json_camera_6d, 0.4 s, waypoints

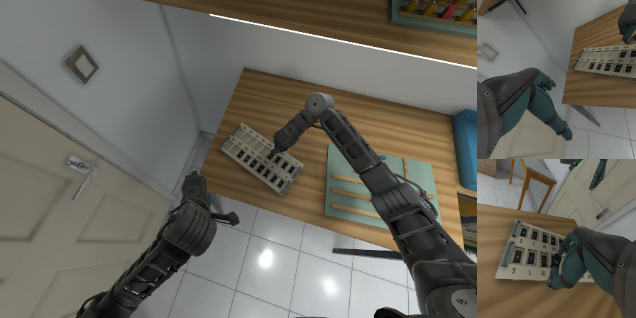R 173 -36 769, 0 40 92, -88 44 -19, 19, tips 17 23 107, 17 69 108, 7 44 63, -10 43 56. L -101 112 580, 0 40 92, 27 88 -38, 96, tips 15 12 123, 21 -106 124, 4 -106 125, -13 -107 122. Base. Head -15 66. Camera 756, 0 -40 -92
{"right": {"position": [0.173, -0.036, 0.769], "rotation": [0.475, 0.807, -0.351, -0.880, 0.437, -0.187], "gripper": 0.019, "thumb": [0.017, 0.023, 0.107], "index": [0.017, 0.069, 0.108], "middle": [0.007, 0.044, 0.063], "ring": [-0.010, 0.043, 0.056]}, "left": {"position": [-0.101, 0.112, 0.580], "rotation": [0.964, -0.243, 0.108, 0.266, 0.884, -0.384], "gripper": 0.096, "thumb": [0.015, 0.012, 0.123], "index": [0.021, -0.106, 0.124], "middle": [0.004, -0.106, 0.125], "ring": [-0.013, -0.107, 0.122]}, "base": [0.000, 0.000, 0.000], "head": [-0.269, 1.160]}

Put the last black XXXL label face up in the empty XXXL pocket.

{"right": {"position": [0.115, -0.045, 0.799], "rotation": [0.759, 0.599, -0.256, -0.652, 0.698, -0.297], "gripper": 0.004, "thumb": [0.017, 0.026, 0.105], "index": [0.018, 0.064, 0.107], "middle": [0.007, 0.045, 0.063], "ring": [-0.010, 0.042, 0.056]}, "left": {"position": [-0.101, 0.113, 0.580], "rotation": [0.964, -0.243, 0.106, 0.266, 0.884, -0.385], "gripper": 0.096, "thumb": [0.015, 0.012, 0.123], "index": [0.021, -0.106, 0.124], "middle": [0.004, -0.106, 0.125], "ring": [-0.013, -0.107, 0.122]}, "base": [0.000, 0.000, 0.000], "head": [-0.269, 1.160]}
